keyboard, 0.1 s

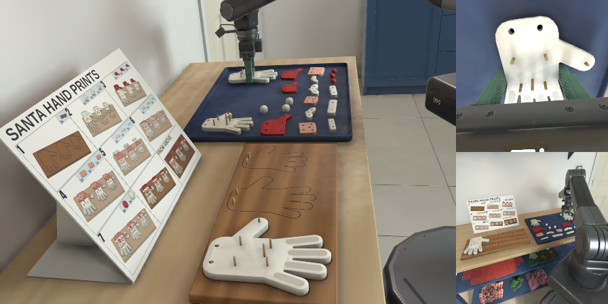R 25 473 1452, 0 100 -1, 13 1 99, 73. Base. Camera 497, -5 46 89, 99 10 0

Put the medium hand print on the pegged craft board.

> r4 s19 x5
